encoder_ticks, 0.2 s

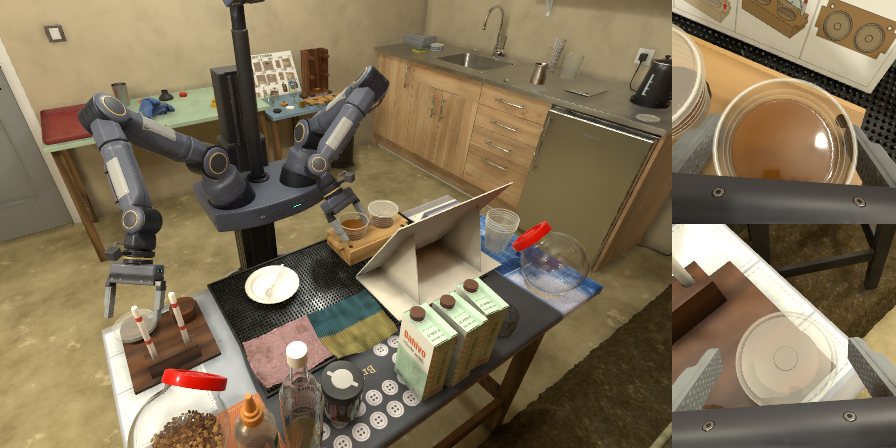R joints 69 31 44 102 81 -31 77, 488 -548 73, 50 -40 -77, -63 -78 0, 108. L joints -1 45 35 116 78 -66 119, 506 89 84, 63 23 -74, 34 -94 0, 104. Torso joints 459. Base. Camera 1276 -491 782, -68 45 -58, 55 84 0
2834,2398,2553,3214,2965,1698,2920,108,2042,2556,2452,3365,2935,1292,3406,104,459,0,0,2048

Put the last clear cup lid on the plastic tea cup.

2827,2442,2541,3200,2903,1694,2960,104,2042,2556,2452,3365,2935,1292,3405,104,459,0,0,2048
